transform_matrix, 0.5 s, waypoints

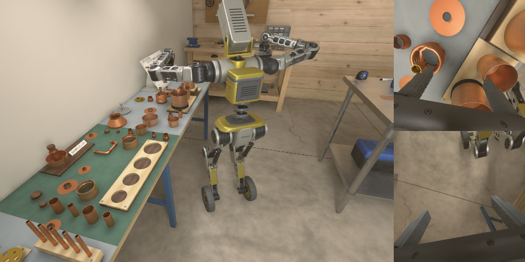R 264 -308 277, 0 0 -100, 0 100 0, 110. L 508 316 168, 0 0 -100, -25 -97 0, 90. Base. Camera -989 525 720, 79 -22 -57, -28 -96 -2
right matrix: -1.000 0.001 -0.003 0.264 0.001 1.000 0.000 -0.308 0.003 0.000 -1.000 0.277; gripper: 0.110
left matrix: 0.967 -0.255 0.002 0.508 -0.255 -0.967 -0.002 0.316 0.002 0.001 -1.000 0.168; gripper: 0.090
base: 0.000 0.000 0.000

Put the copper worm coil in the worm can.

right matrix: -1.000 0.001 0.000 0.262 0.001 1.000 0.000 -0.308 0.000 0.000 -1.000 0.278
left matrix: 0.967 -0.255 0.004 0.506 -0.255 -0.967 -0.002 0.316 0.005 0.001 -1.000 0.170
base: 0.013 0.000 0.002
